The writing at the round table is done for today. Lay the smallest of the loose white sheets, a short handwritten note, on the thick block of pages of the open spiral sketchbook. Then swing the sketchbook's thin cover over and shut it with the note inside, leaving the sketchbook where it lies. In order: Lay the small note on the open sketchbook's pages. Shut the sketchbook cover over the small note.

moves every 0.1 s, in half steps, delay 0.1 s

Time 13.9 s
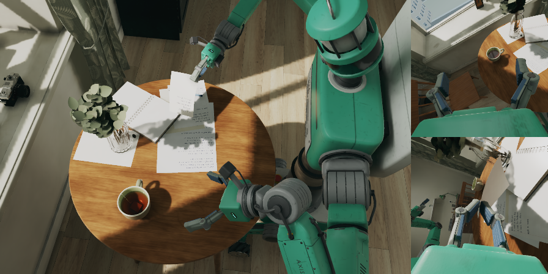C559 R491755462443522421499596527002e577726567 L498699330421557524537512592116e571715253

R445506485492516502500e479612472
R441504480490518502500e472606462
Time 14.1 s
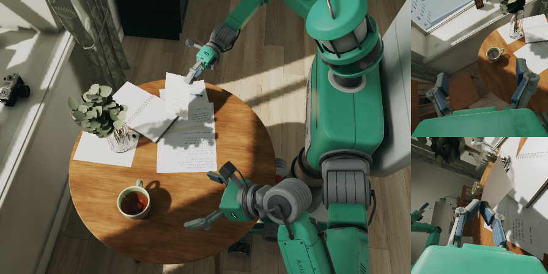C559 R485755460439520423500597525002e574736565 L498699330421557524537512592116e571715253

R434504477488522503500
R428504475484526500500
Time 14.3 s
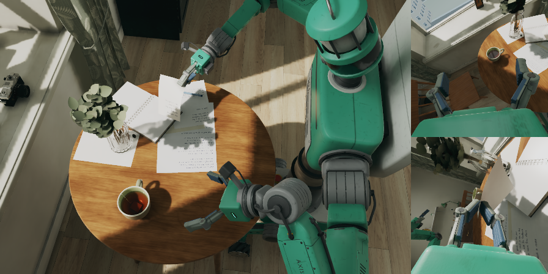C559 R479756457434517427501598521002e571747560 L498699330421557524537512592116e571715253

R421506473481530497500
R421506473478534495500
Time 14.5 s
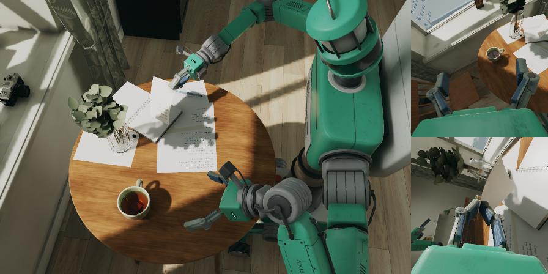C559 R470756454428513432504599514002e568760552 L498699330421557524537512592116e571715253

R435504479481530497500
R467502490489520499500
